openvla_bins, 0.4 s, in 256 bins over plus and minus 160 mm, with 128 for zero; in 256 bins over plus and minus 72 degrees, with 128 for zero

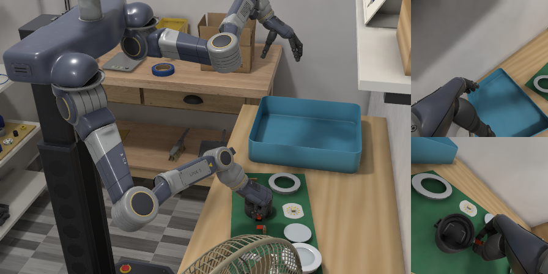R 159 233 1475, 5 85 52, 99 1 -12, 1, tips 15 36 125, 16 59 126, 7 44 63, -10 42 57, -22 41 52. L 257 -275 1687, 2 85 53, -97 -11 21, 96, tips 15 12 123, 21 -106 124, 4 -106 125, -13 -107 122, -28 -104 102. Base. Camera 1839, -2 -85 -52

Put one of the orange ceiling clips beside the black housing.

128 130 129 128 128 128 0 128 128 128 128 128 128 128 128 128 128 128 128 128 128 128 128 128 128 128 128 128 255 128 128 128 128 128 128 128 128 128 128 128 128 128 128 128 128 128 128
